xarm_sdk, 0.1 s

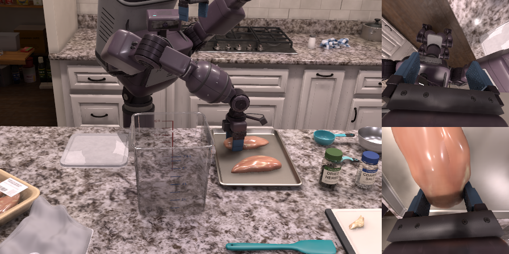R 719 -129 16, 0 0 -100, 82 -57 0, 65. L 452 -83 435, 0 0 -100, 0 -100 0, 94. Camera 1525 -1278 782, -59 67 -45, 74 68 3
right.set_servo_cartesian([719.4, -129.1, 16.1, -179.9, 0.1, 55.5])
right.set_gripper_position(591)
left.set_servo_cartesian([451.7, -82.8, 434.6, 180.0, 0.0, 0.0])
left.set_gripper_position(850)

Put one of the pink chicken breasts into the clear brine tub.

right.set_servo_cartesian([718.4, -128.0, 16.1, -179.9, 0.1, 55.6])
right.set_gripper_position(412)
left.set_servo_cartesian([451.8, -82.4, 434.4, 180.0, 0.0, 0.1])
